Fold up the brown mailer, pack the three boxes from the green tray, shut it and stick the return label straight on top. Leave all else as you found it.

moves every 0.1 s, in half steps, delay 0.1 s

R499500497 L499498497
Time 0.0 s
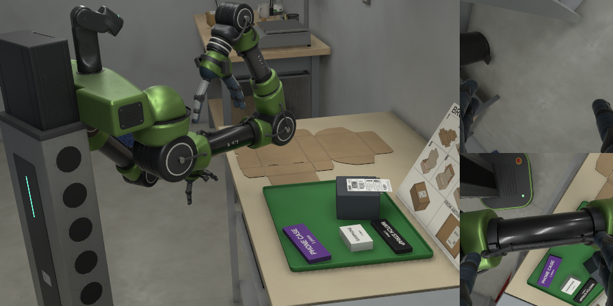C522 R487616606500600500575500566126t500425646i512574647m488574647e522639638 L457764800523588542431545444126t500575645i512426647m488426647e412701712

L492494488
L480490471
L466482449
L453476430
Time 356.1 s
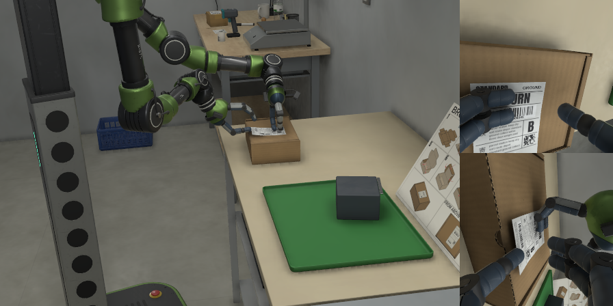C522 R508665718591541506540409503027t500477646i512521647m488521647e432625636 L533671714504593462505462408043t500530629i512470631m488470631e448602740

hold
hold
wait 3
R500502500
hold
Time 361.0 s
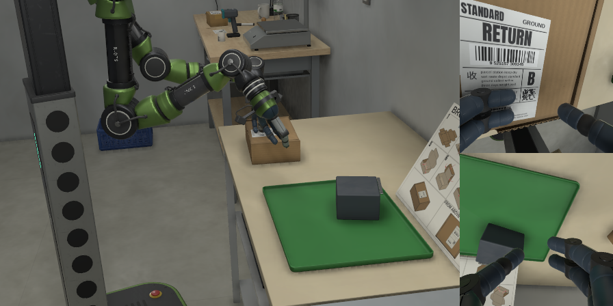C522 R527642617537591516461500592027t500477645i512521647m488521647e420625630 L517672712502592460506460409043t500530629i512471630m488470631e430614737

L498518499
Li500498502
L496520498
L493520497i500497502
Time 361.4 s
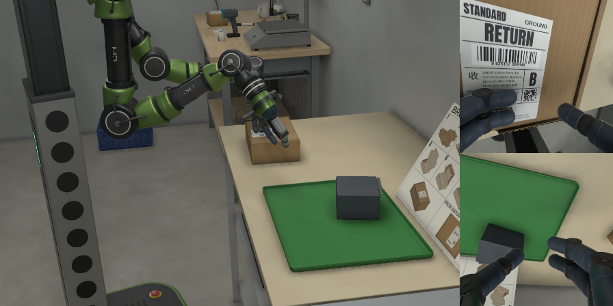C522 R527642617537591516461500592027t500477646i512521647m488521647e420625630 L517672712502592462507462408041t500530629i512472629m488471630e430614737

L491520496i500496503m500498501
L489518495m500498502
L486520496i500495503m500497502
Li500495503
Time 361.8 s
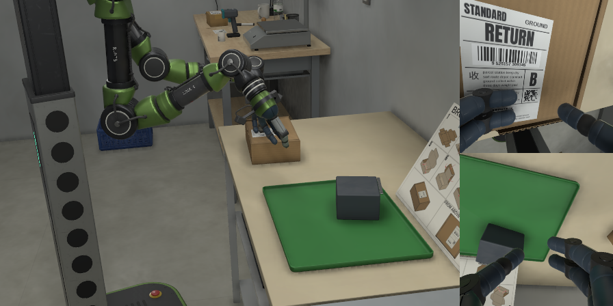C522 R527642617537591516461500592027t500477646i512521647m488521647e420625630 L517672712503593463506463407041t500530629i512472630m488472630e430614737

L486522496
L486522496i500495503
Li500494504m500497502
hold
hold
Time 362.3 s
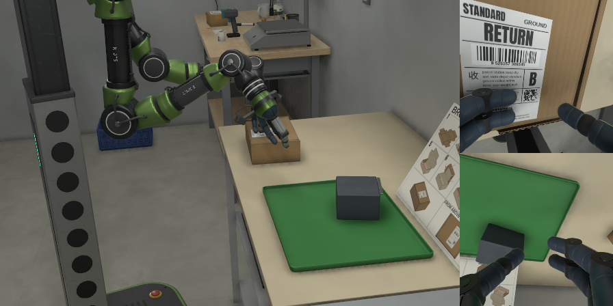C522 R527642617537591516461500592027t500477645i512521647m488521647e420625630 L516672712503593463505463407041t500530629i512472630m488471630e429615737

Li500493504m500496502
L486524496493500501500
L486526496494500500500
L486526496493500497500i500492504
L486526496493500497500m500495502
L486526496
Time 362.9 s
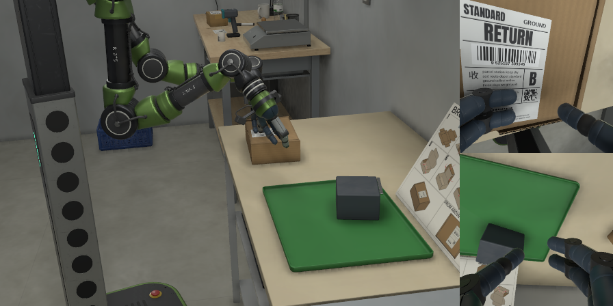C522 R527642617537591516461500592027t500477645i512521647m488521647e420625630 L516672712506593463504463407041t500530629i512472630m488472630e428615737

L486526496492500499500i500491504m500495503
hold
hold
Lm500494504
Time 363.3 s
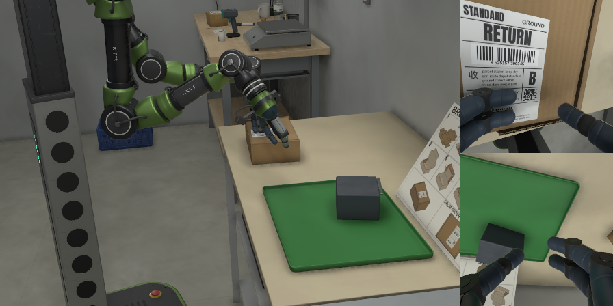C522 R527642617537591516461500592027t500477646i512521647m488521647e420625630 L516672712507593464503463407042t500530629i512472631m488471630e427616737

Li500491504
Li500490504
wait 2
L486520496m500493504
L487510499i500489503
L488486502m500493504
L491460511494498500500
L504446536505502483500
L516446565518506462500i500503499m500502499
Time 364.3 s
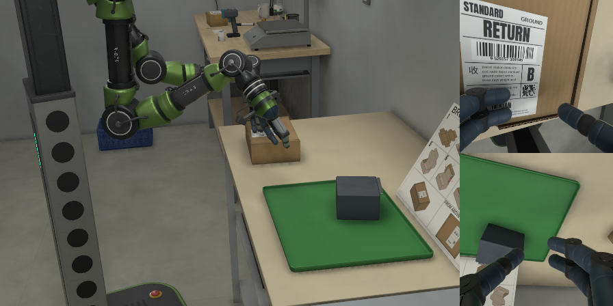C522 R527643617537591516461500592027t500477646i512521647m488521647e420625630 L515670712507592462504462408049t500530629i512463633m488466634e426617737

L526464598536514441500i500508497m500505497
L531480622549520430500
L531486639560526425500i500505498m500503498
L523482646566532426500
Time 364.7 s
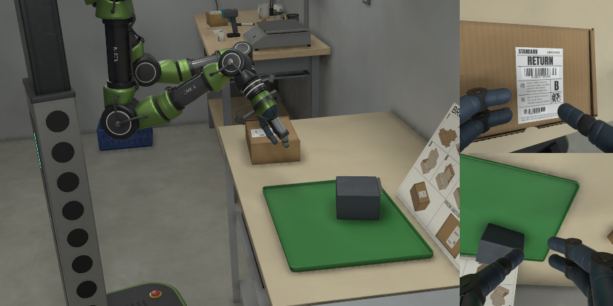C522 R527642617537591516461500592027t500477645i512521647m488521647e420625630 L520662728533592478488481403045t500530629i512468631m488469631e420619738

L509470649576538428500
L497460646583544433500
L478452640590550440500
L462448632597556450500
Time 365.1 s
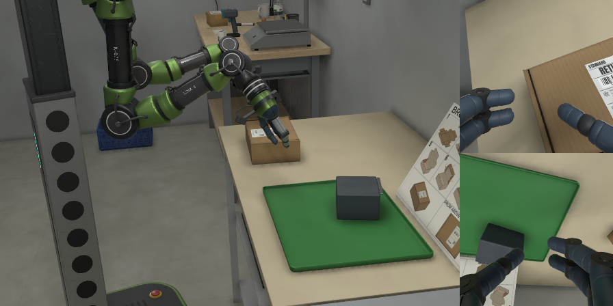C522 R527642617537591516461500592027t500477646i512521647m488521647e420625630 L524657755569572503469533411043t500530629i512470630m488470631e410622740

L443450619602560463500
L429454607603564476500
L412460595604566490500
L396468587605566503500
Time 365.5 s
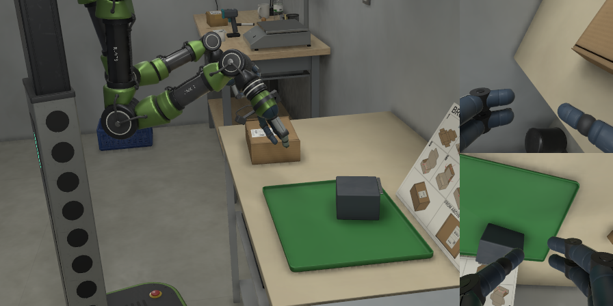C522 R527642617537591516461500592027t500477646i512521647m488521647e420625630 L516648777588547509459583462043t500530629i512470630m488470631e400624738

L380478578603566519500
L368486572597564532500
L359492567589560542500
L354496562579554549500
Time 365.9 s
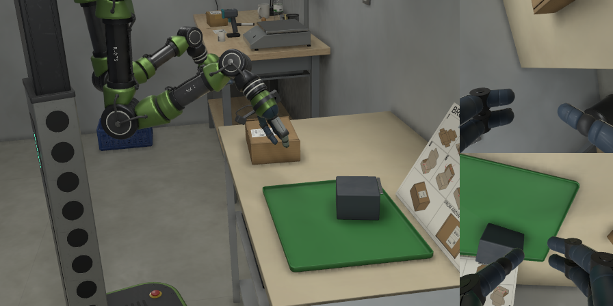C522 R527642617537591516461500592027t500477646i512521647m488521647e420625630 L496643792586551501452580536043t500530629i512470630m488470631e391625734

L353496555570548555500
L353494551561542561500
L355492545553536564500
L359490541545530562500
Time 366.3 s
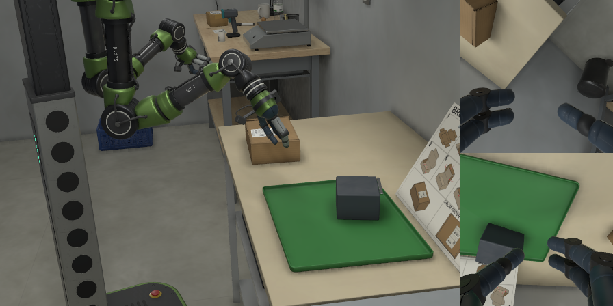C522 R527642617537591516461500592027t500477645i512521647m488521647e420625630 L469643802566575504452538579043t500530629i512470630m488470631e384625729

L380488532534522553500
L404490522524516541500
L443494513514508523500
L474498506
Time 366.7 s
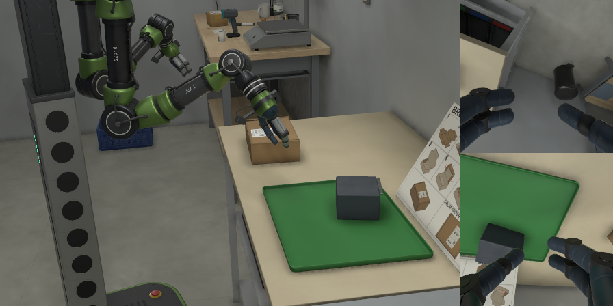C522 R527642617537591516461500592027t500477645i512521647m488521647e420625630 L447642809540591515459503591043t500530629i512470630m488470631e381625724

L493498501
hold
hold
hold
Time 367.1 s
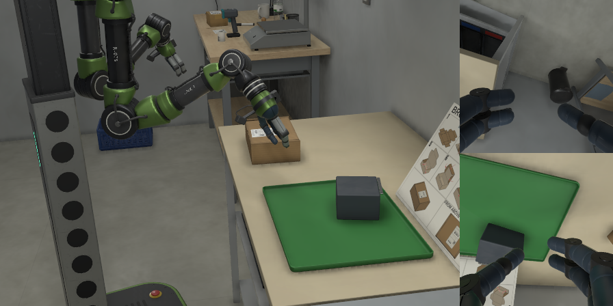C522 R527642617537591516461500592027t500477645i512521647m488521647e420625630 L443641810536592517460499592043t500530629i512470630m488470631e380625723

hold
hold
hold
hold
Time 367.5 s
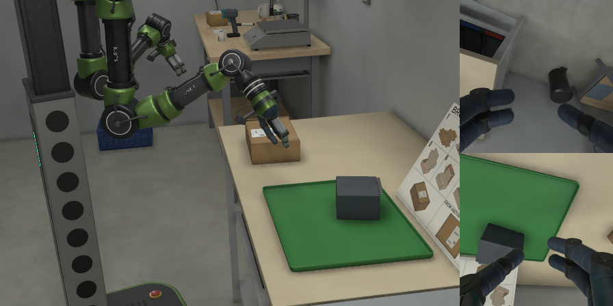C522 R527642617537591516461500592027t500477645i512521647m488521647e420625630 L443641809536592517460499592043t500530629i512470630m488470631e380625723

hold
hold
hold
hold
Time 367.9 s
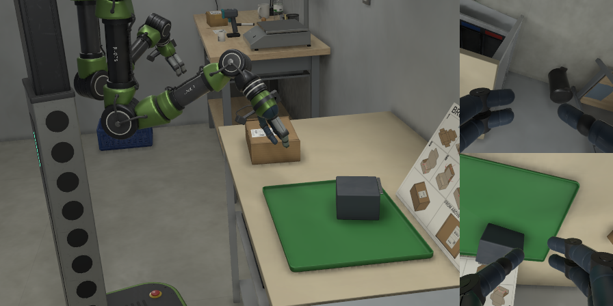C522 R527642617537591516461500592027t500477645i512521647m488521647e420625630 L443641809536592517460499592043t500530629i512470630m488470631e380625723

done
